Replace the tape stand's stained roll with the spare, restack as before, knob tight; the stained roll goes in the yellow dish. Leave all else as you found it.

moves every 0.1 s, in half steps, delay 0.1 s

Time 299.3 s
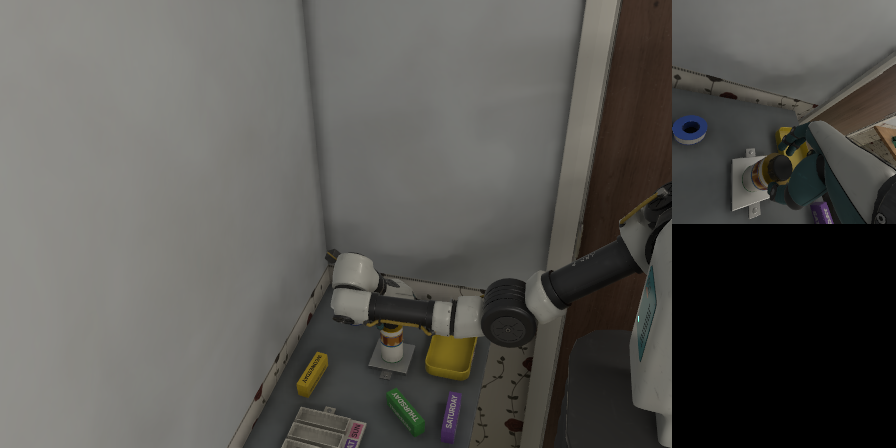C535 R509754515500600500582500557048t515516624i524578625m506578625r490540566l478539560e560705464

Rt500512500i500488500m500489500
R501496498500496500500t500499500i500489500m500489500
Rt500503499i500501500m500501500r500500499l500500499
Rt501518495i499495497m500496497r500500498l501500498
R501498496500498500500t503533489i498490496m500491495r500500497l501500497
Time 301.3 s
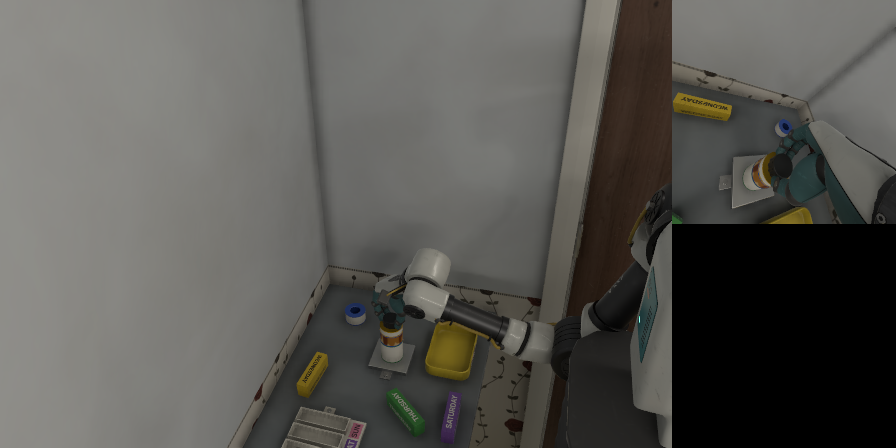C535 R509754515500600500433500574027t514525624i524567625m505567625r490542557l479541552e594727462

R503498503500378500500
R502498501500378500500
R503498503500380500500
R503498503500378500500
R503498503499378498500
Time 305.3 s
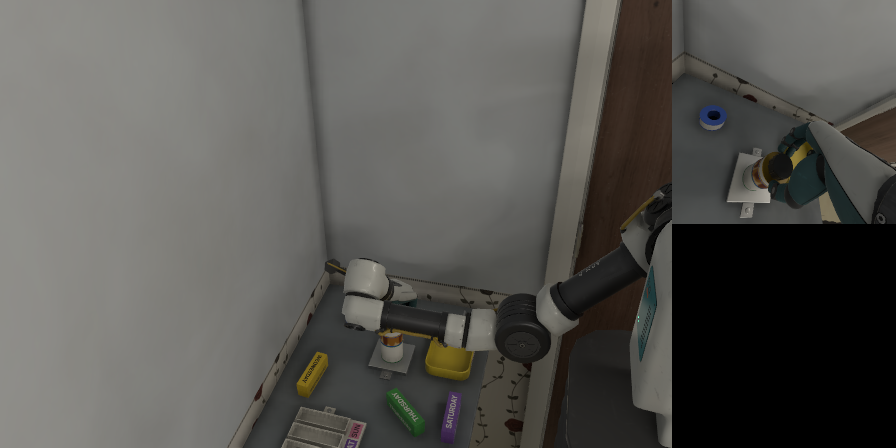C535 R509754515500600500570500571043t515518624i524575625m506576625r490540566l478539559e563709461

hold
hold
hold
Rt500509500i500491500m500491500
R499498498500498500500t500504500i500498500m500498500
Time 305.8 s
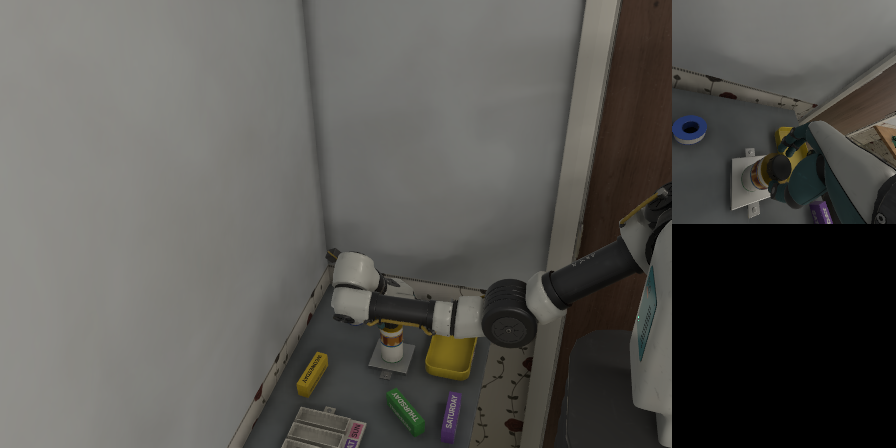C535 R510753515500600500582500557043t515518624i524575625m506576625r490540566l478539559e560706464

Rt501516497i499492498m500493498r500500498l501500499
R501498498502496499500t503527492i499489497m500490496r500500497l501500497
R503496497502496499500t504535487i498484495m500485494
R504496499500492500500r500500497l500500497
R504492499500480500500t503535487i498482495m499484495r500500497
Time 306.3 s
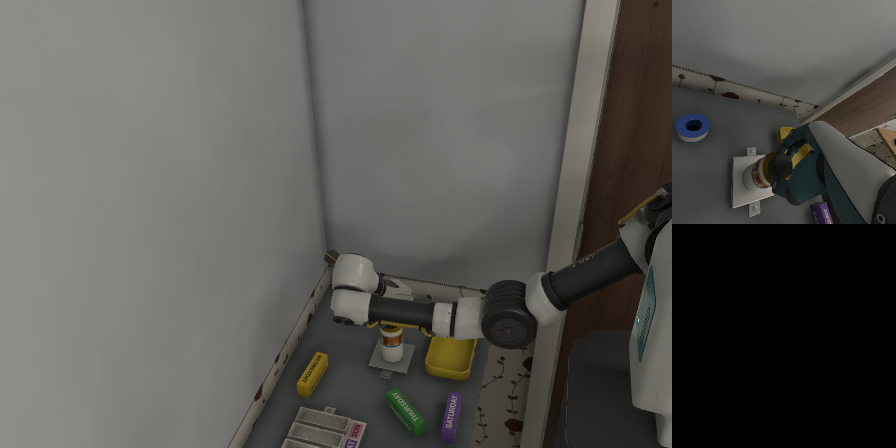C535 R509753515500600500581500559029t515525624i524569625m506569624r490540563l479539557e560706463

R504488499500460500500l500500498
R504488499500428500500t503535486r500500497l501501498
R502488499500400500500l501501498
R502490499502384501500
R502490499502378501500m501486494r499501498l500500498
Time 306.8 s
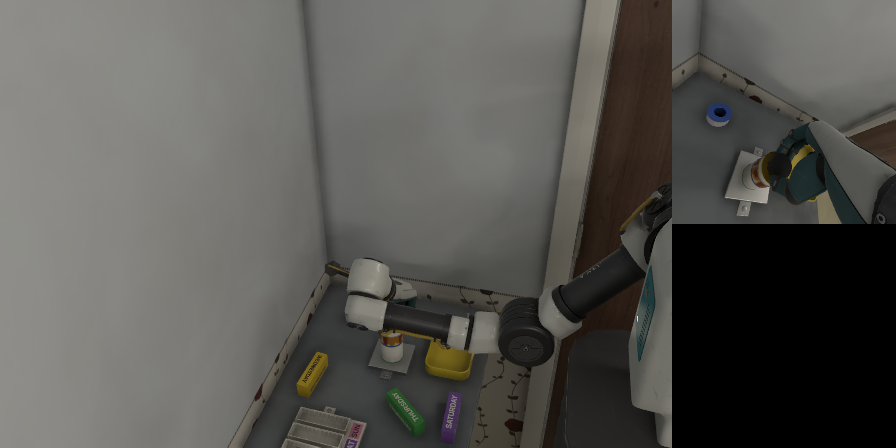C535 R509753515500600499548501588027t516525624i524568625m505568625r491540559l479540553e569715458

R502490499502376501500
R502490501502376501500
R502490499502380501500t501535486r500501499l500501499
R500490500501380502500
R500490500501380502500
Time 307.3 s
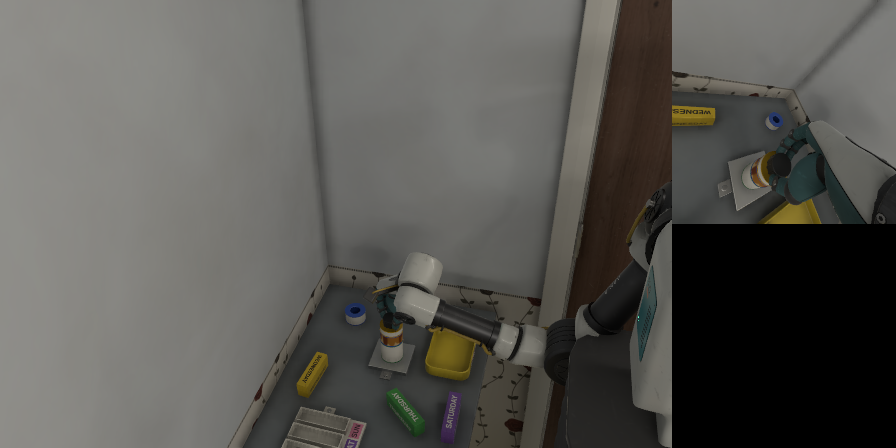C535 R509753515501600500451501587027t517526624i524569625m506568625r490541557l479541551e590726458

R500490500501380502500t500535486r500501499l500501500
R499490498501382502500
R501490498501382502500
R501490498498382501500
R501490498498380501500
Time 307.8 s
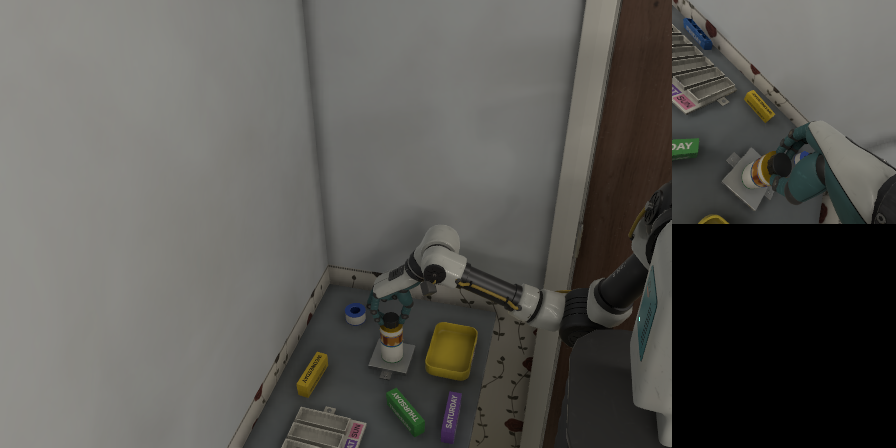C535 R509753515501600501400501507027t516526624i524569625m506569625r490542556l478542551e602724480

R499490498498378501500
R501490498498376501500
R501490498498378501500
R501490498498382501500
R501490498500396500500
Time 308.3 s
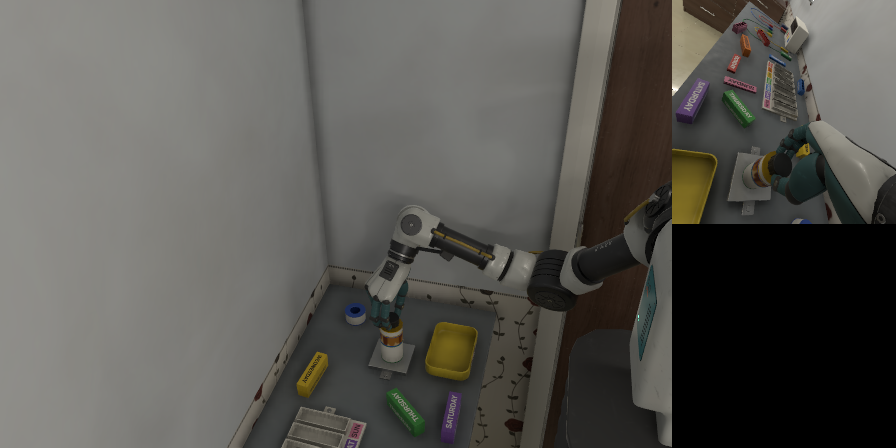C535 R509753515500600501441501419027t515526624i524569625m506569625r490542556l478542551e587712493

R501490498500410500500
R503490495500442500500
R503490495500472500500
hold
hold
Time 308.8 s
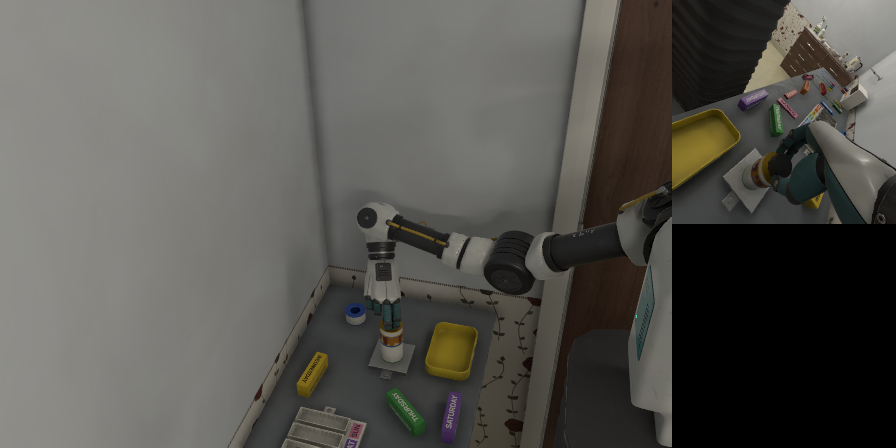C535 R509753515500600500499500400028t514526624i524569625m506569625r490542556l478542551e568699492

R503492495t503530489i498484495m500485494
R501496498502506499500t501514496i499493498m500493498
R501496498502510499500t500499500i500501500m500501500
R503498497501520502500t500498500i500503500m500503500
R501500498501550502500t500496500i500504500m500504500
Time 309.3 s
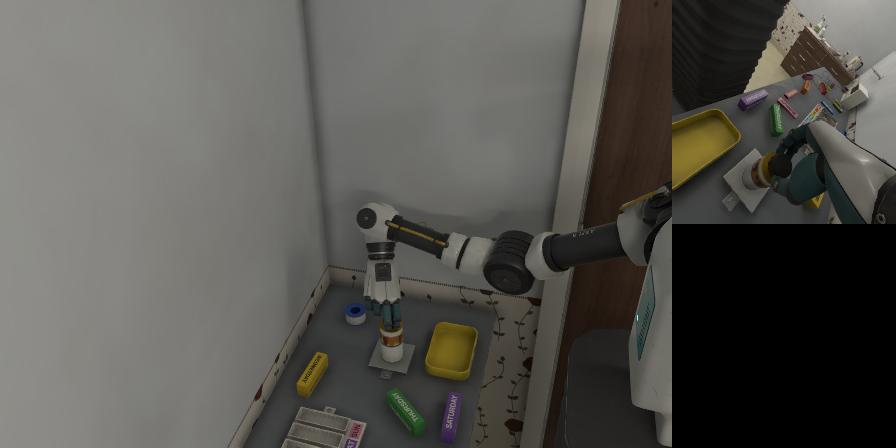C535 R509753515501600500497500400030t514525624i524569625m506570625r490542556l478542551e568699492

R502500499500584500500t501493500i500507500m500507500r500498502l500499501
R503498497500608500500i500504500m500504500r500498506l501498505
R503496497501618502500t501497500m500501500l500499503
R503496495501620502500l501498505
R501498496499620502500r500500502l500499504
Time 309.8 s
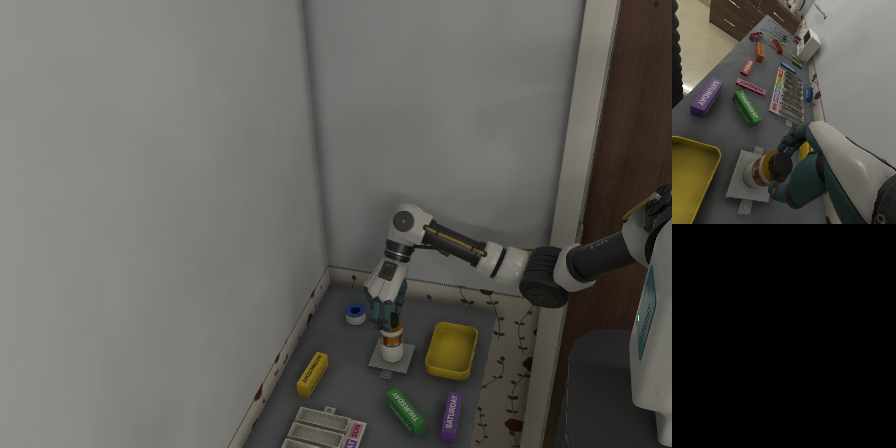C535 R509753515501600501435501424044t515517624i524576625m506576625r490540561l478540555e589713493

R498498494499620502500t500501500r500500502
R499498496501620502500r500500502l500500502
R499496496502620501500r500500502
R499498498502620499500r500500502
R499498496500620500500
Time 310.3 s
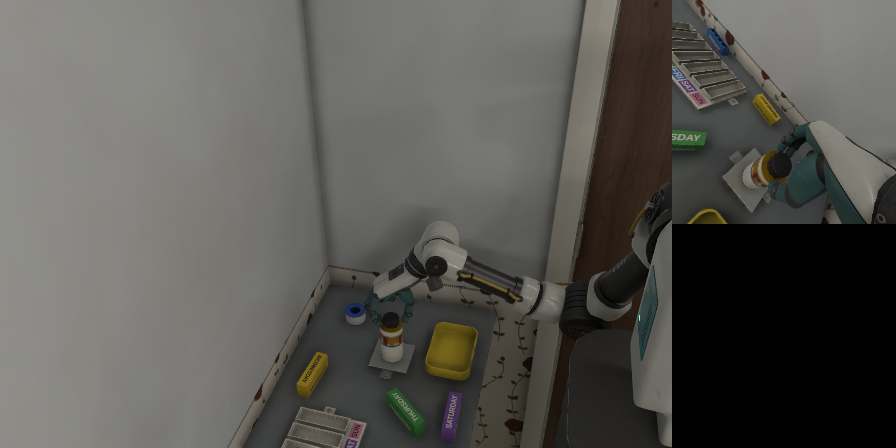C535 R509753515500600500401500514042t515518624i524576625m506575625r490540564l478539559e602725478

R501500498500620500500
R499498498502620499500
R499498498501620498500
R499496496501620498500
R499498496501620498500i499500500
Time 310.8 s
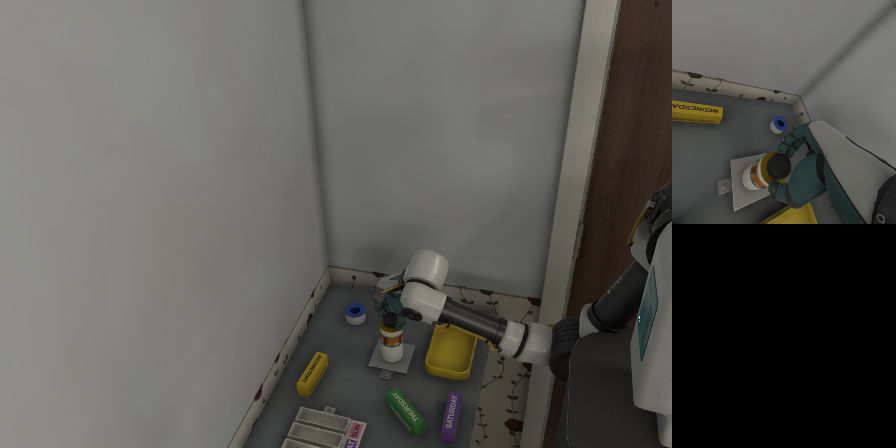C535 R509753515499600499459500591042t515518624i524576625m506575625r490540566l478539559e589726457

R499498498501622498500
R499496498501622498500
R501494498499622498500
R501494496499618498500
R503494497499584498500
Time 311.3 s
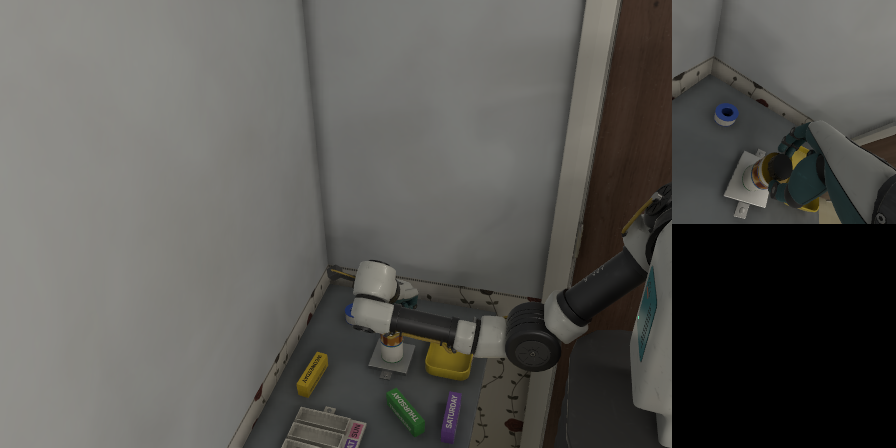C535 R509753515499600500556500583042t515518624i523576625m506575625r490540566l478539559e568713459

hold
R503496497500508500500
hold
hold
Rt500509500i500491500m500491500
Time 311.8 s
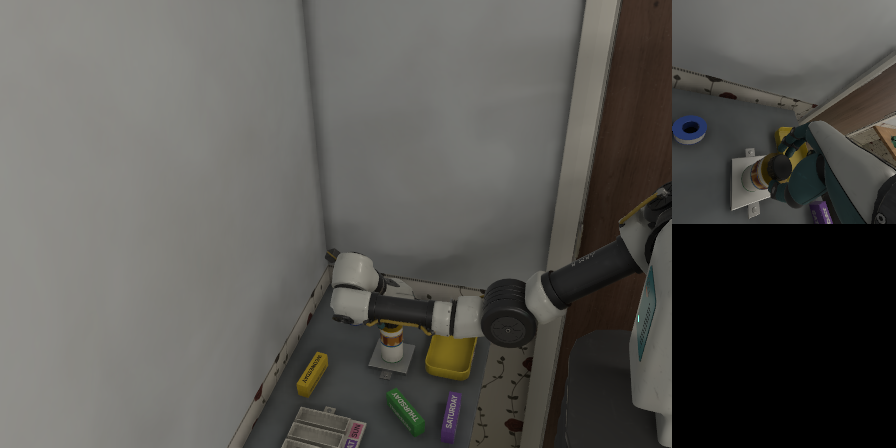C535 R509753515500600500582500557042t515518624i523576625m506575625r490540566l478539559e560705464

Rt500504500i500498500m500498500
R501498498500498500500t501516497i500493499m500493498r500500498l501500499
R502496499500496500500t503527492i499489497m500490496r500500497l501500497
R504496499500494500500t504535486i498484495m499485494r500500497
R504494499500492500500r500500497l501500497
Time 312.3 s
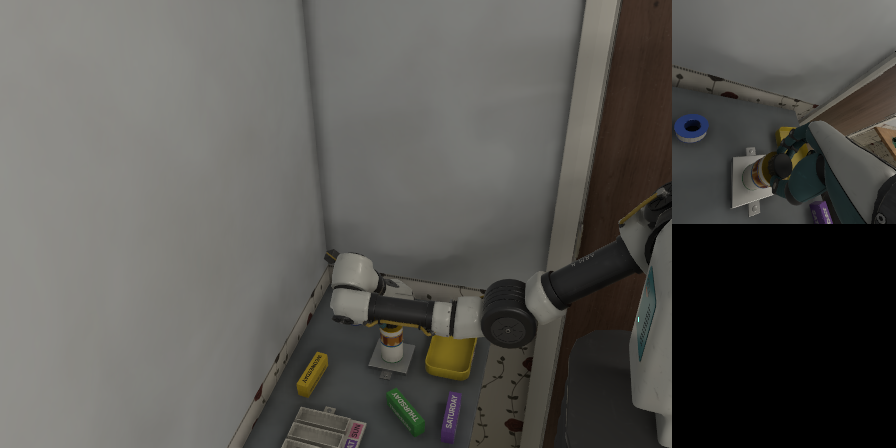C535 R509753515500600500581500558029t515525624i523569625m506569624r490540564l479539558e560705463

R504490501502480499500t503535486i498483495m499484494r500500497
R504486501502462499500r500500497l500500498
R504486501501428502500r500500497l500500498
R504488499501400502500l500500498
R504488499502382501500m501485494r500501498l500501498
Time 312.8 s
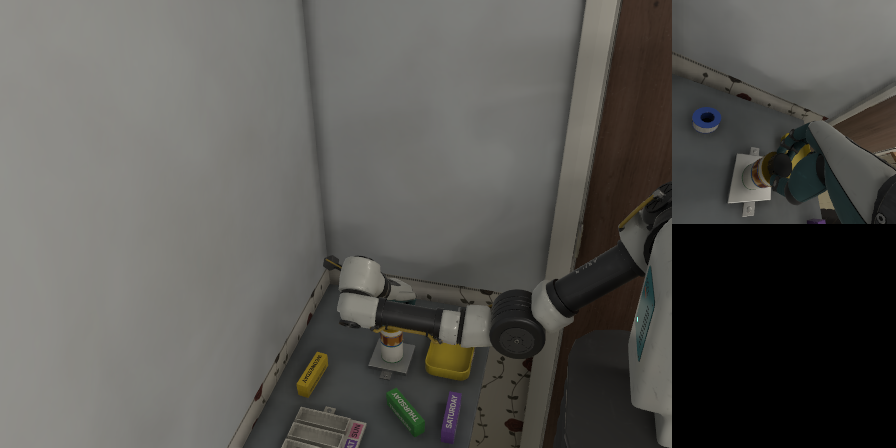C535 R509753515500600499563501577027t516526624i523569625m505568624r490540560l479539554e565711460

R504488499504378499500
R502488501502376499500
R502488501502376501500t501535485r499501499l500501499
R502488501502378501500
R502488499502378501500
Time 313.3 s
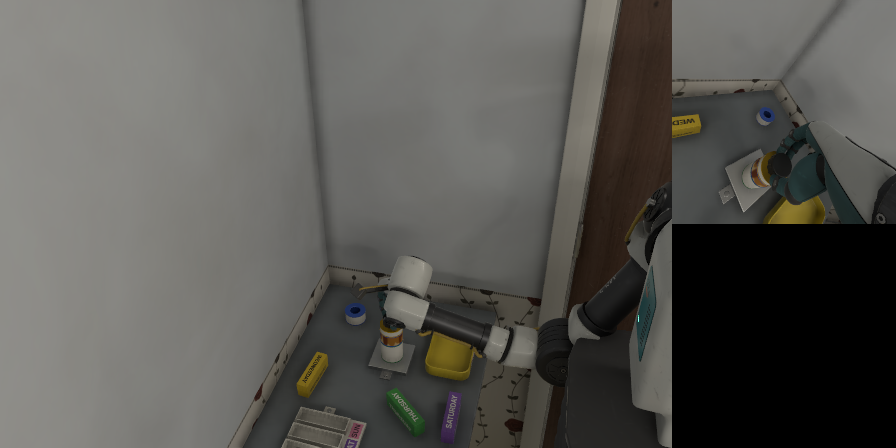C535 R509753515501600499469501595027t516526624i523569625m506568624r490541557l479541552e586725456

R500488500501378502500t501535486r500501499l500501499
R500488500501380502500
R500488500501382502500
R502490499501384502500
R502490499499382502500
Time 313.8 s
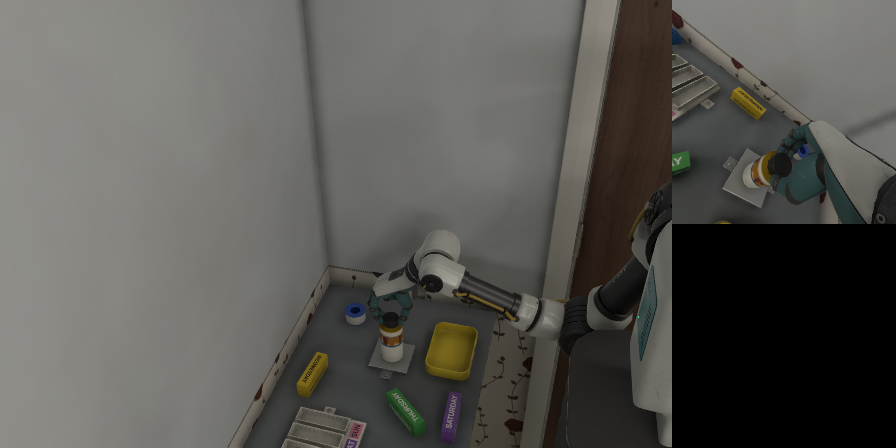C535 R509753515501600500403501526027t516526624i524569625m506568625r490542556l478542551e600726475

R501490498498380501500
R499490498498378501500
R499490498500378500500
R501490498499378502500
R501490498498380501500
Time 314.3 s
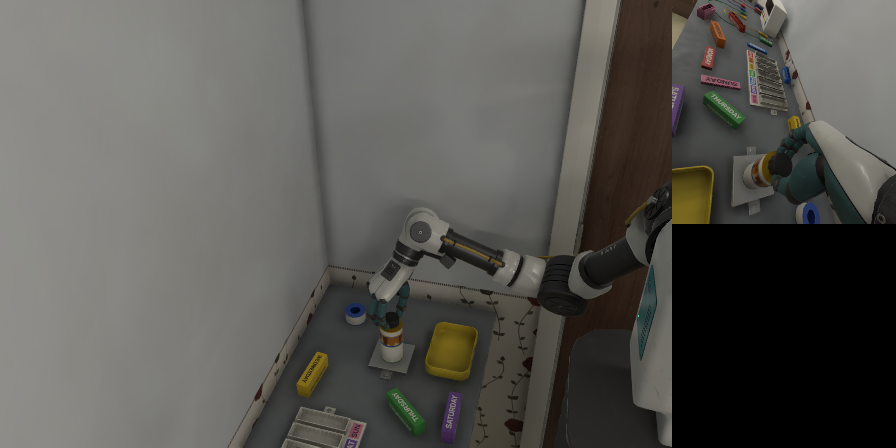C535 R509753515501600501425501433027t515527624i524569625m506569625r490542556l478542551e592715493

R501490498498394501500
R501488496500412500500
R503488495500442500500
R503488495502472499500
hold
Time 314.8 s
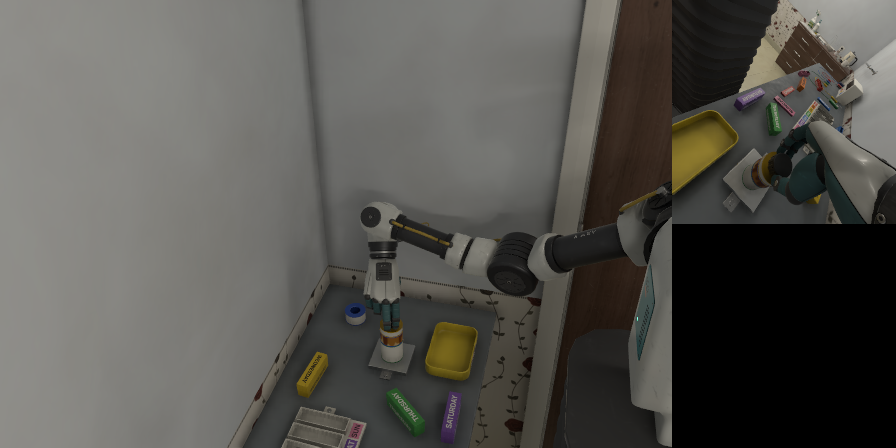C535 R509753515500600500496500400027t514526624i524569625m506569625r490542556l478542551e569700492

hold
R503492497501502502500t504531489i498485496m499484494r500501500
R501494498501506502500t502515496i499493498m500493497
R501496498500510500500t501500500i500501500m500501500r500499500
R501498498502520499500t500498500i500503500m500503500r500499500
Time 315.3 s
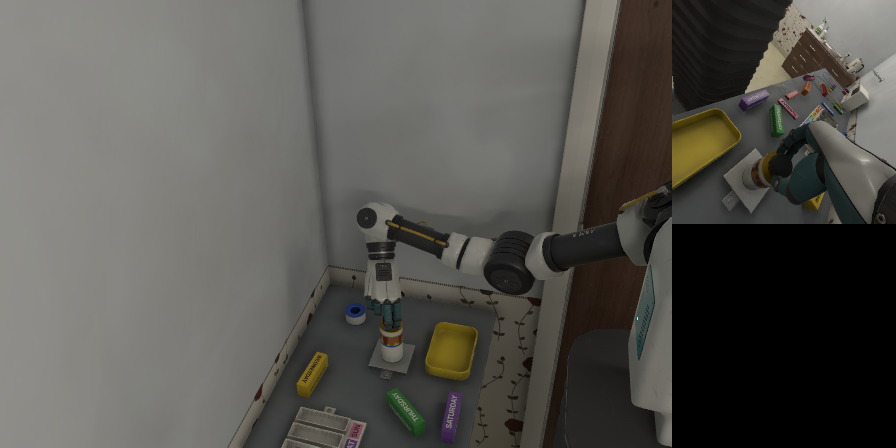C535 R509753515500600500499500400028t513526624i523569625m506569625r490543556l478542551e568700492

R501498498502550499500t501496500i500505500m500504500
R501500498500584500500t501492499i500508500m500507500r500499502l500499501
R504500499500608500500t502493500m500504500r500499506l501498505
R504498499501616502500t501497500i500501500m500501500r500499506l500498504
R503496495501622502500l501498504
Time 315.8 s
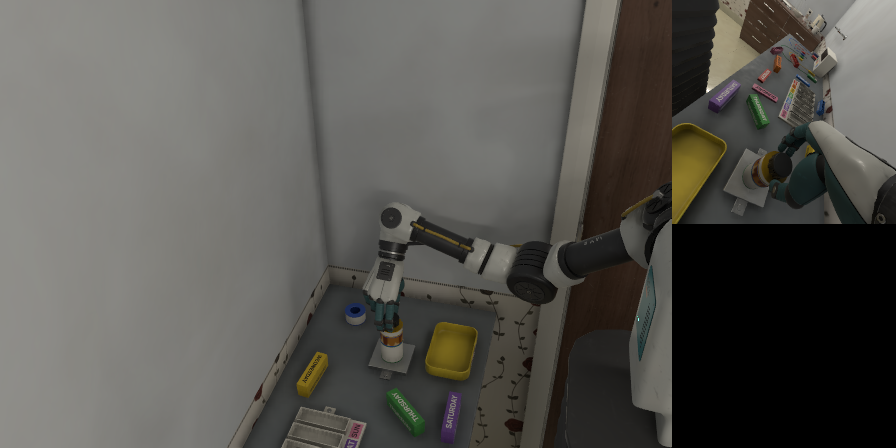C535 R509753515501600501452501412044t514518624i524577625m506576625r490541559l478541552e582709493

R500496494499620502500r500500502l501498503
R500498494499620502500r500500502
R499498496501620502500r500500502l500500502
R499498498502622501500r500500502
R499496498502620501500r500500502
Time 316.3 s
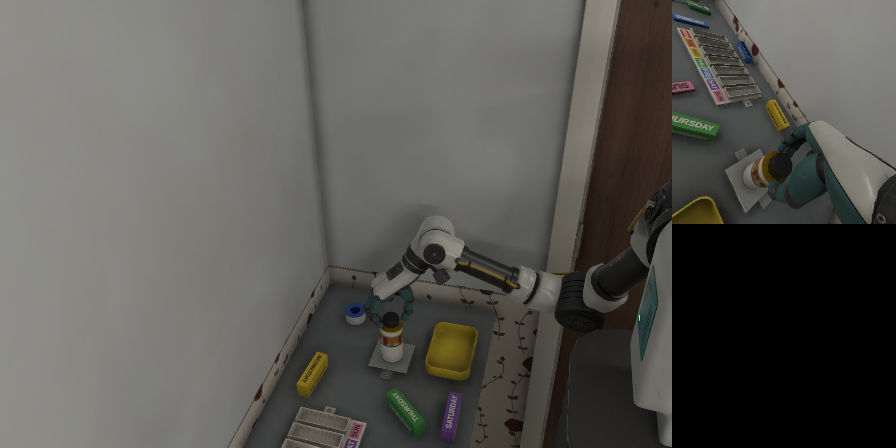C535 R509753515501600499400501494043t515518624i524575625m506575625r490540564l479538558e602723483

R501498498502622499500l500500501
R501500498502620499500
R499500498502620499500l500501501
R499498496501620498500
R499498496501620498500
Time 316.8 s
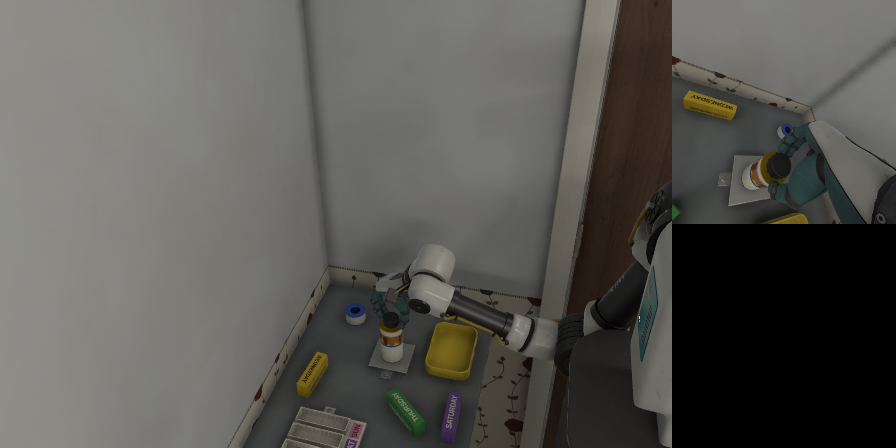C535 R509753515499600499441500581042t515518624i524575625m506575625r490540566l478539559e592727460

R499496498501620498500
R501498498501622498500
R501496498501622498500
R501496496499620498500
R501494498500618500500
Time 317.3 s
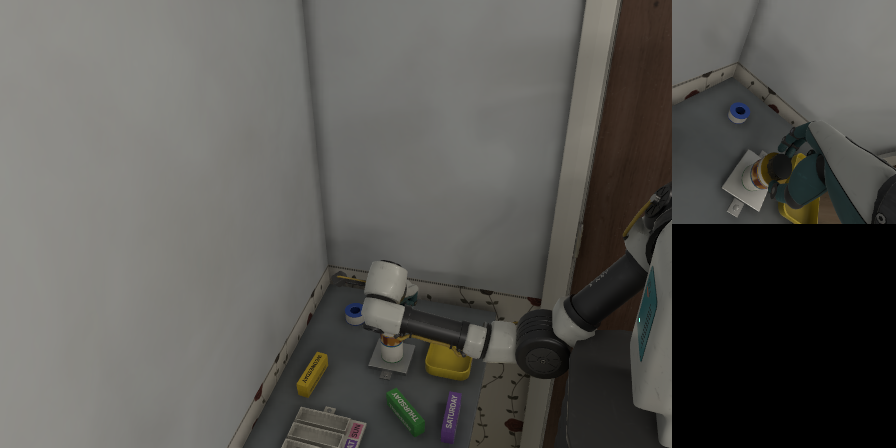C535 R509753515499600500537500593042t515518624i524575625m506575625r490540566l478539559e572717457

R503494497500584500500
R504494499501542498500
hold
R501496498500500500500
hold
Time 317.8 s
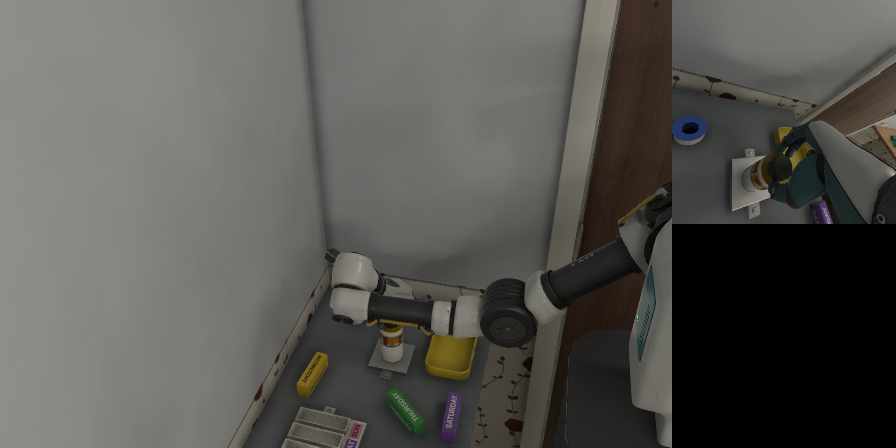C535 R509753515501600501582499557042t515518624i524575625m506575625r490540566l478539559e560705464

Rt500509500i500491500m500492500
R501496498500498500500t501506500i500498500m500498500
R501496498t500501500i500499500m500499500
R501496498500496500500t500498500i500496500m500496500
Ri500496500m500496500
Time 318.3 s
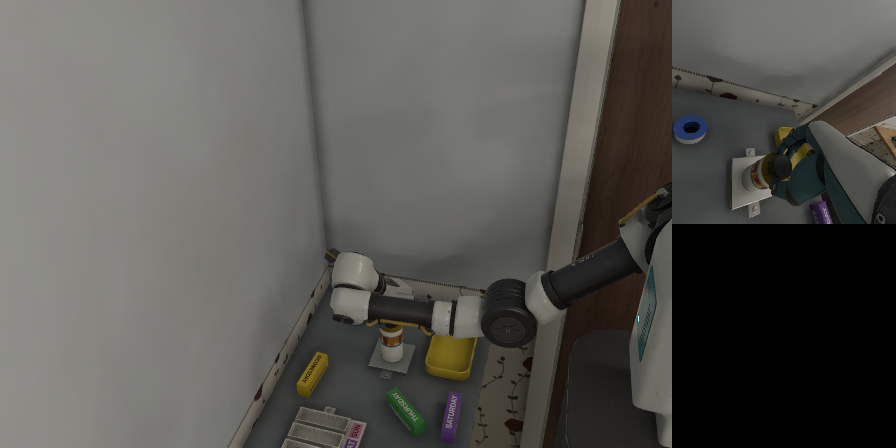C535 R509753515500600500582500558035t515521624i524572625m506572625r490540566l478539559e560705464

R501496498500494500500i500496500m500496500
R501496498500488500500t500503500i500499500m500499500
R501492496500474500500t501518496i499493498m500493497r500500498l501500499
R501488496500452500500t503531491i498486496m499487495r500500497l501500497
R501490498501420502500t503536486i498482494m499483493
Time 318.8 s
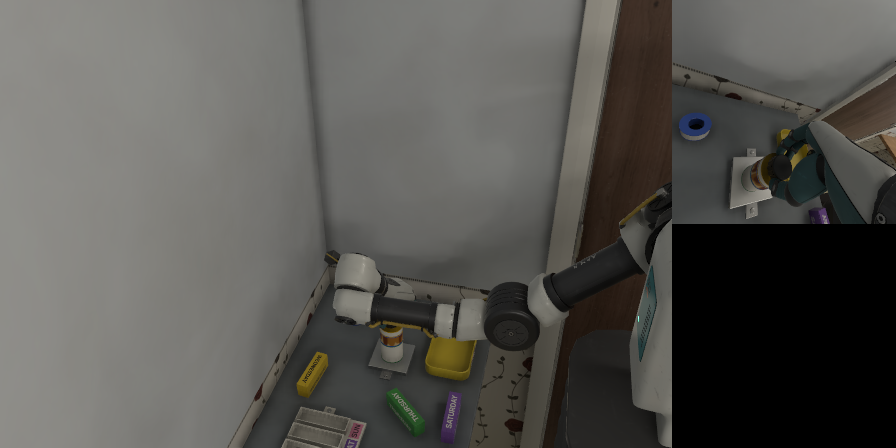C535 R509753515500600500576500565030t515522624i524568625m506568625r490540566l479539559e562707462

R502490499501394502500t503534487r500500497l500500497
R503490497502382501500t502535487i498480494m500482493r500500497
R501490498502378499500l500500498
R502490499502378499500t502535486i497480493r500500497l501501498
R502492499500378500500t501533488i496481494m500483493l501501498
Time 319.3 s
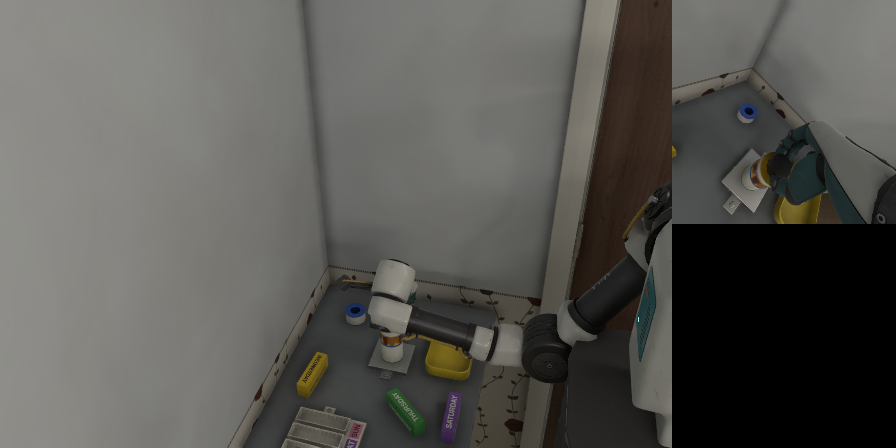C535 R509752515500600500503500600027t516525624i525567625m505567625r490540561l479540555e579721455

R501492498501380502500t501529490i497484495m500485494r500501497l500501498
R501492498501380502500t500527491i497485495m500487495l500500498
R501492498500382500500t499525492i498485495l500501498
R501492498500382500500t499522493i498486496m500488495r499501498
R501492498498384501500l500501499
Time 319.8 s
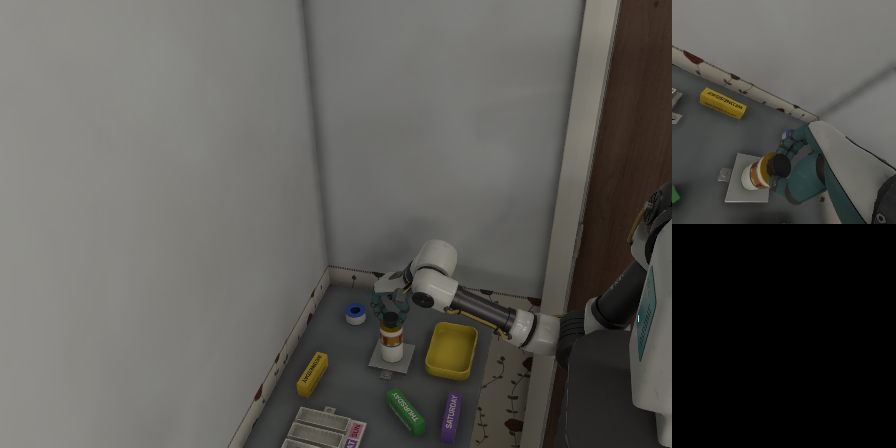C535 R509752515500600501417500556027t516525624i524567626m506567625r491541557l479541552e597727466

R503492497498382501500i497487496r499501499
R504492499498380499500t500526491i497485495m500486494r500502499
R504492499498380499500t500529490i497483494m499484493
R504492499498378499500t501531489i497481494m499483493r500501500
R504492499498378499500t501533487i497480493m499482492
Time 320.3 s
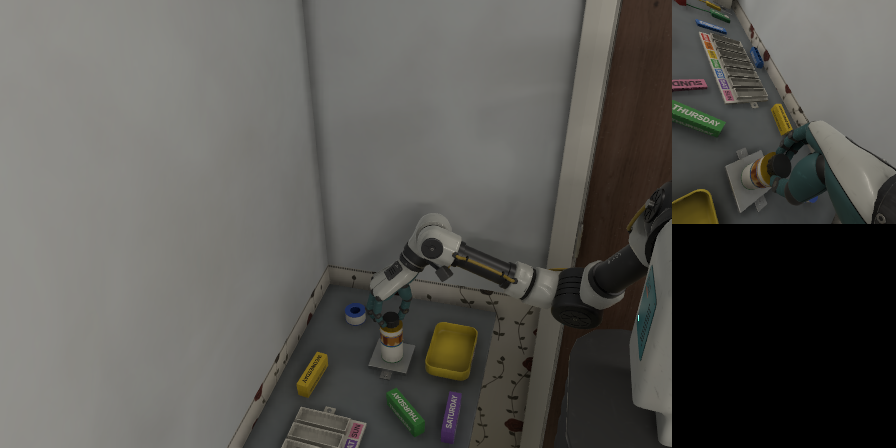C535 R509752515500600501407501462027t516525624i524567625m506567625r490543556l478542551e599719489

R502492499498380499500
R502492499499386498500
R502490499499398498500
R504490499499418498500
R504490499499450498500t501532488i498481494
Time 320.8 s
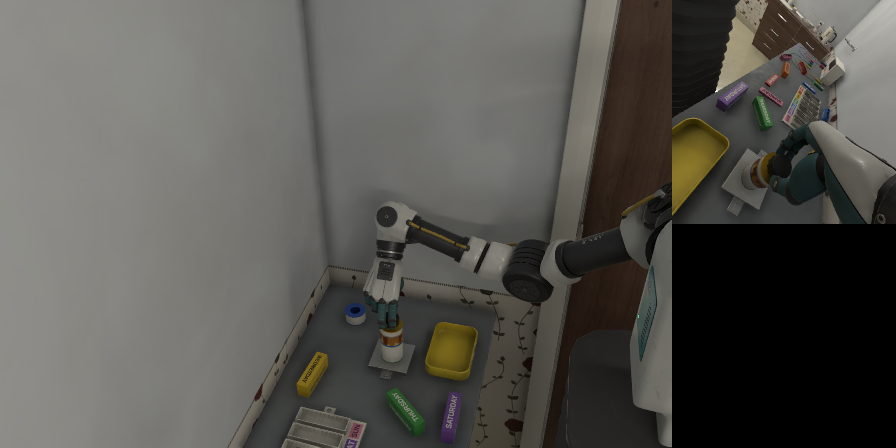C535 R509752515499600501478501402027t515525624i524567625m505567625r490543556l478542551e575705493

R504490499499478498500t500530489i498482494m500484493
Rt500529490
Rt500527491i497484495m501485494
Rt501526491
R502492499t500514497i499492498m500492498
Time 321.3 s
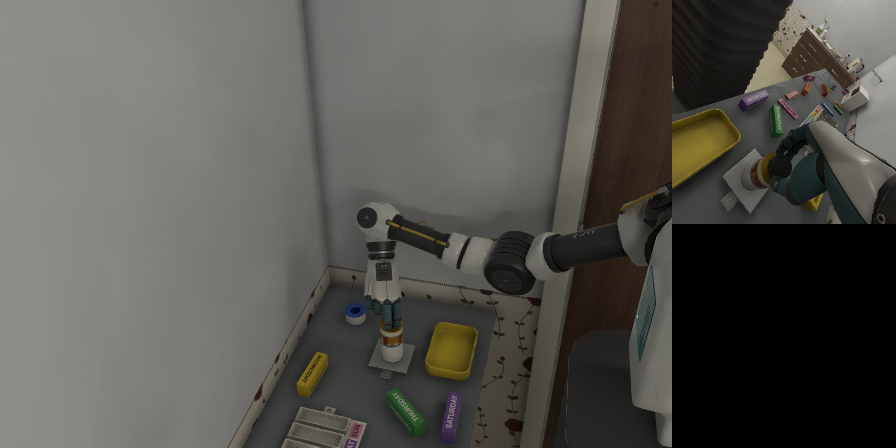C535 R509752515499600500500500400027t514525624i524567625m506567625r490543556l478542551e568700491

R502494499499504498500t501500500i501500500m499500500
R502498499500508500500t500498500i500502500m499502500
R502500499500512500500t500497500i500504500m499504500
R504502499500534500500t500493499i499507499m499507499r500499502l500499501
R501498498499568498500t500494500i499507500m500508500r500500504l501497503
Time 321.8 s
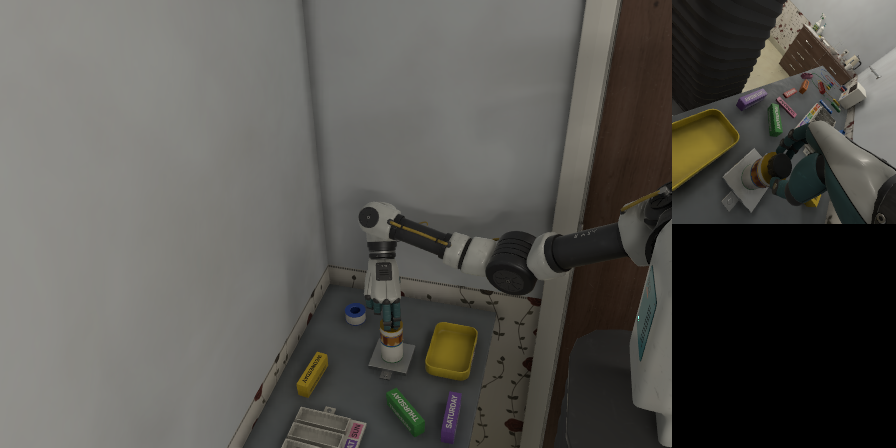C535 R509753515499600500496500400033t514522624i524570626m505571626r490543556l478542551e569700492

R503498497500598500500t501497500i499504500m501504500r500499505l501498505
R503496497500614500500i500501500m501500500r500497505l500499503
R505496494500618500500i500499500r500497504l500500502
R500496494499620502500t500501500r500498503l500500502
R498498494501620502500r500500502
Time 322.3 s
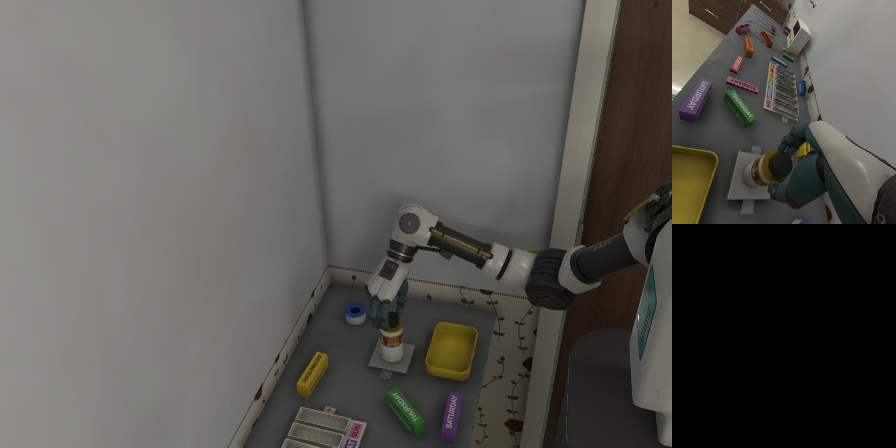C535 R510753515501600501428501431043t515517624i524576625m506576625r490540563l478539555e591714493

R499498496501620502500r500500502l500500502
R499496496501620502500
R501498498501622502500r500501501l500500502
R501498498500622500500
R501500498499620498500
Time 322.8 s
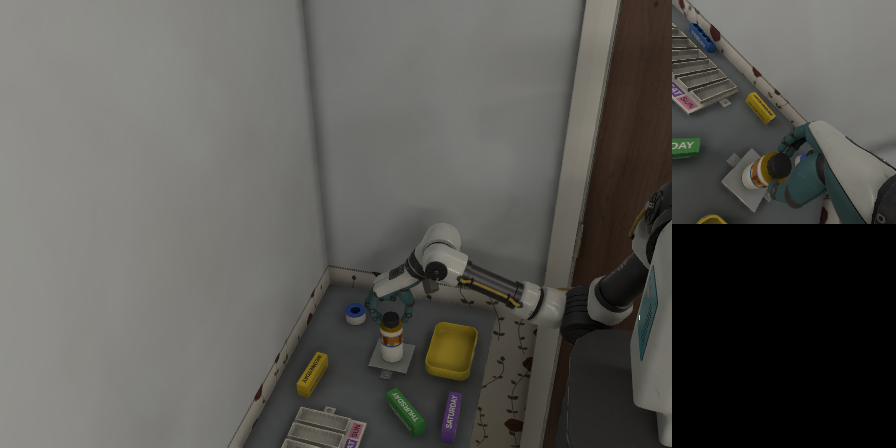C535 R509752515499600500403499524042t515518624i524575625m506576625r490540565l478539558e601726476

R499500496501622498500l501500501
R499500496501620498500
R499498496501620498500
R499498498501620498500
R499498496501620498500
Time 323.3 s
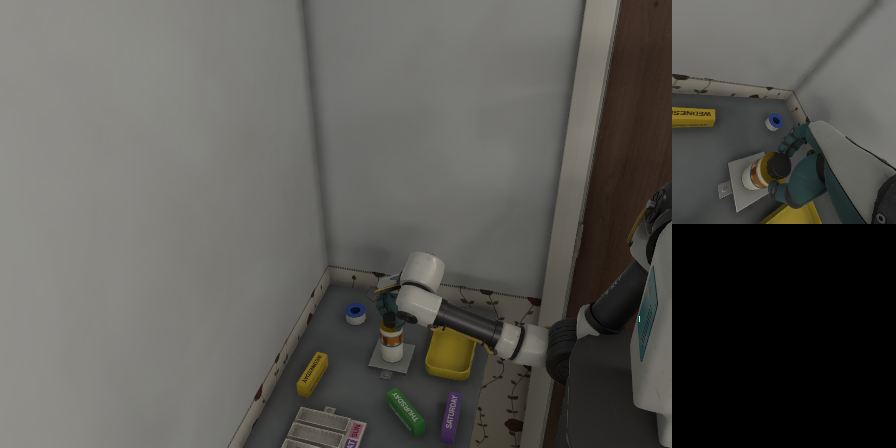C535 R510753515499600499469500595042t515518624i524575625m506576625r490541566l479539560e587725456

R499496496499620498500
R499496496499620498500
R501496498499620498500
R503494497499604498500
R504492499501564498500
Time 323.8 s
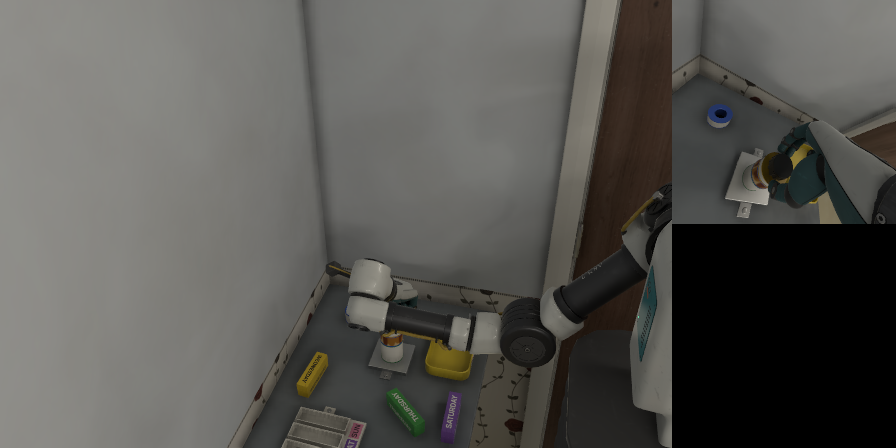C535 R509753515499600500563500578042t515518624i524575625m506576625r490541566l479539560e565711460

hold
hold
hold
R501496496501498502500t500503500i500496500m500496500
Rt500505500i500494500m500494500
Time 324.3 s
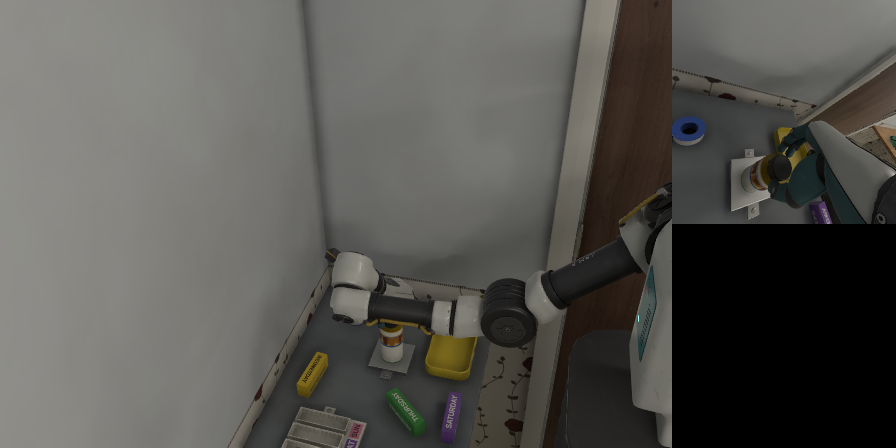C535 R510753515501600501582499557042t515518624i524575625m506576625r490541566l479539560e560705464

R499498498500496500500t501510499i500495499m500495499r500500499l500500499
Rt500503500i500496500m500496500r500499500l500499500
R501496498500496500500t500498500i500496500m500495500l500500501
R504496499500492500500r500500501
R501492498500478500500t501509499m500497499l500501499
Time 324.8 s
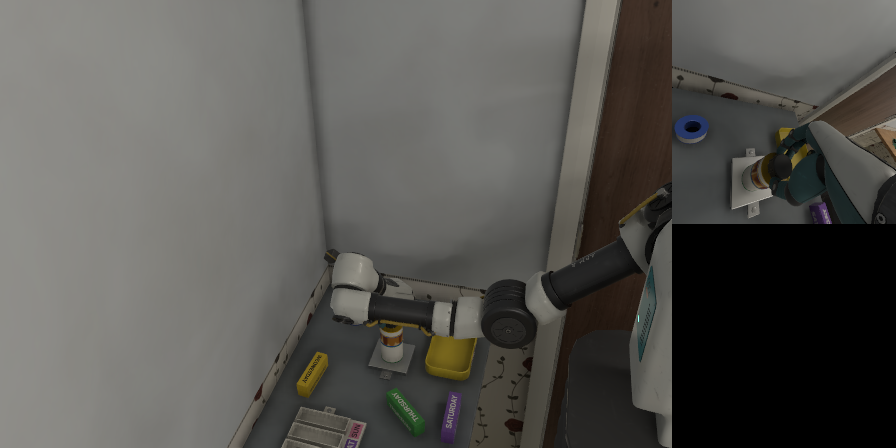C535 R509753515500600501581499559032t515522624i524569625m506569625r490540566l479539560e560706463

R501488496500462500500t502525494i499492498m500493497r500500498l500500497
R499488496501432502500t503538487i498486495m500487494r500500497
R501490498500408500500t503537486i498483494m500484493r500500497l501500497
R502490499500392500500t502537485i498480493m499481492r500500497
R502492499500390500500r500500497l501501498
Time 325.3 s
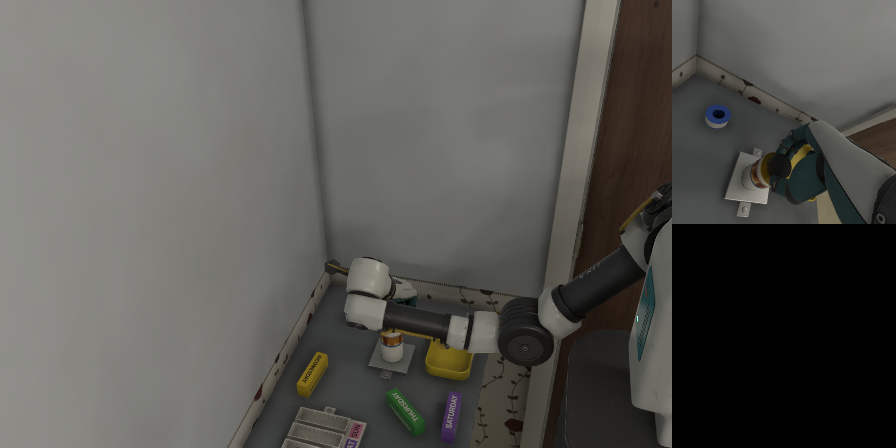C535 R509752515500600500549500587028t516525624i524568625m506568625r490540563l479539557e569714458

R502492499502388501500r500500497l500500498
R502492499502388501500t502536485i496482494m501483493r500500497l500500498
R502492499501390502500t501534487i496483495m501484494r500500497l500500498
R502492499500388500500t501532488i497483495m501485494l500501498
R502492499500388500500t500530489i498484495m500486494r500501498l500501498
